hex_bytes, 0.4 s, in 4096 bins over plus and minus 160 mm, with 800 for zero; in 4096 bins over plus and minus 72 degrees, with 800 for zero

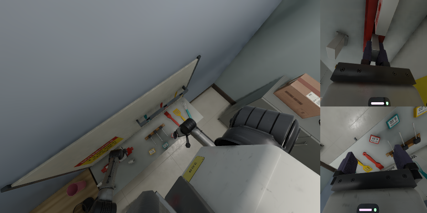R 159 827 93, -9 97 -20, -96 -14 -24, 94. L -305 991 -46, 0 100 0, -63 0 78, 14. Base. Camera 1036, 0 93 36, 100 0 0

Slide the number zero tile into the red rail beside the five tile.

80080080080080080000092580A804800800800FFF800800800
